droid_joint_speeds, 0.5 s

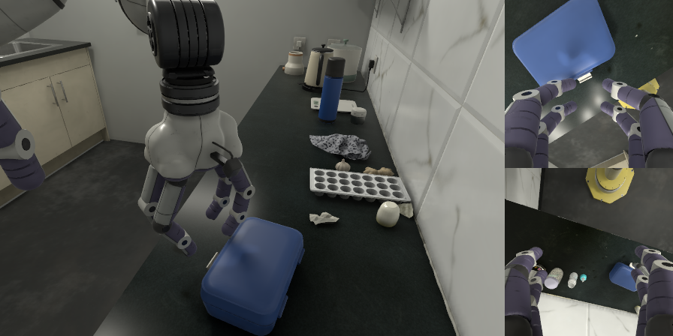R joints 122 11 -99 78 -59 95 132, 676 0 350, 0 0 -100, -40 92 0, 202, tips 29 -117 235, 29 116 235, -29 116 235, -29 -116 235. L joints -55 141 50 100 114 -71 104, 702 345 102, 0 0 -100, -55 -84 0, 57, tips 29 42 235, 29 -41 234, -29 -41 234, -29 41 234. Torso joints 588. Camera 918 -34 493, -26 82 -52, 95 31 3

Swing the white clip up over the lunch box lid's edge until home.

[0.00, 0.00, 0.00, -0.01, 0.00, 0.00, 0.00, 0.00, 0.000, 0.000, 0.000, 0.000, 0.000, 0.000, 0.000, 0.000, 0.000, 0.000, 0.000, 0.000, 0.04, 0.03, -0.14, 0.06, 0.02, 0.13, 0.89, 0.72, 0.000, 0.000, 0.000, 0.000, 0.000, 0.000, 0.000, 0.000, 0.000, 0.000, 0.000, 0.000, -0.002]
